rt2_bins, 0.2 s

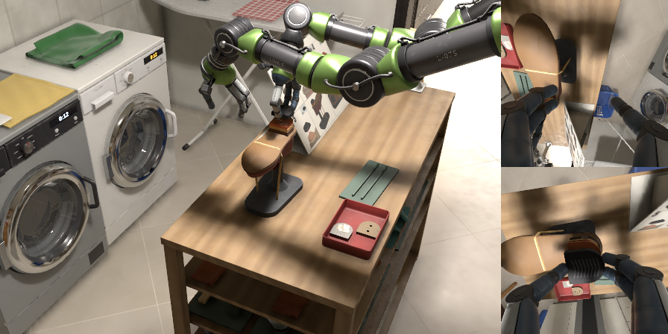R 684 -12 266, -1 0 -100, 2 -100 0, 47, tips 0 -32 145, 12 33 146, -12 33 146. L 797 98 293, -5 -22 -97, 100 5 -6, 78, tips 0 48 146, 12 -47 147, -12 -47 147. Base. Camera 70 1201 1019, 42 -71 -57, -86 -51 -1

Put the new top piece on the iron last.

0 129 128 122 128 128 128 188 128 128 128 128 128 128 128 128 128 128 128 128 128 128 128 97 128 128 128 128 128 128 128 128 128 128 128 128
